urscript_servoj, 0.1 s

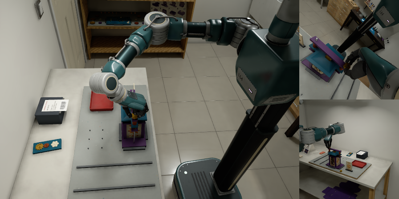R joints 91 14 -102 65 123 -106 -133, 511 -23 236, -1 1 -100, -100 -9 1, 18, tips 16 30 124, 24 63 125, 6 63 125, -10 42 56, -22 42 51. Torso joints 784. Base. Camera 609 552 916, -18 -68 -71, -98 20 6
servoj([1.5925, 0.2484, -1.7830, 1.1399, 2.1454, -1.8471, -2.3295])
rq_move(208)
set_thumb([0.016, 0.030, 0.124])
set_index([0.024, 0.063, 0.125])
set_middle([0.006, 0.063, 0.125])
set_ring([-0.010, 0.042, 0.056])
set_little([-0.022, 0.042, 0.051])
set_torso([0.784])
set_base([0.000, 0.000, 0.0000])

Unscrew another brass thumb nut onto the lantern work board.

servoj([1.6056, 0.2256, -1.8017, 1.1404, 2.1171, -1.8714, -2.3977])
rq_move(247)
set_thumb([0.016, 0.048, 0.119])
set_index([0.022, 0.054, 0.122])
set_middle([0.006, 0.054, 0.121])
set_ring([-0.010, 0.042, 0.057])
set_little([-0.021, 0.042, 0.051])
set_base([0.000, 0.000, 0.0001])
